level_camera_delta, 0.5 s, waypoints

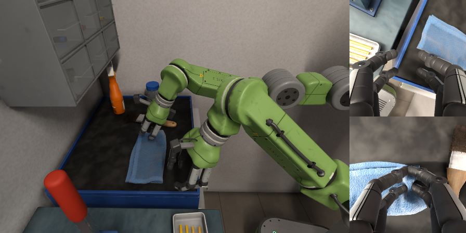R -109 463 508, -45 89 3, 4 -1 100, 0, tips 18 -4 147, 18 6 148, -18 13 148, -18 -7 146. L 9 417 299, -44 90 2, -35 -19 92, 34, tips 18 25 146, 18 -25 146, -18 -25 146, -18 25 147. Camera 502, -1 61 79, 100 1 0

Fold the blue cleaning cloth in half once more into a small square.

R499501500t500519490i500472483m500469484r500524488 L406516533483534504501t500500500i500500500m500500500r500500500
